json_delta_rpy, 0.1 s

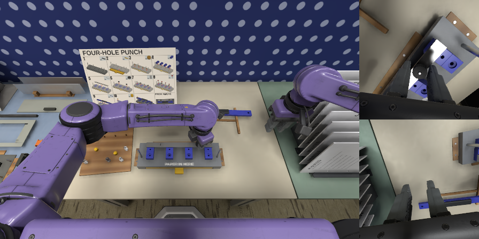R 409 -324 217, 0 0 -100, 0 100 0, 29. L 415 -78 77, 0 0 -100, -90 -44 0, 31. Base. Head 0 57. Camera 120 0 717, 54 0 -84, 0 -100 0

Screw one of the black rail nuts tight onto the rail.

{"right": {"grip": 0.32}, "left": {"rotation": {"roll": 0.0, "pitch": 0.0, "yaw": 10.0}}}
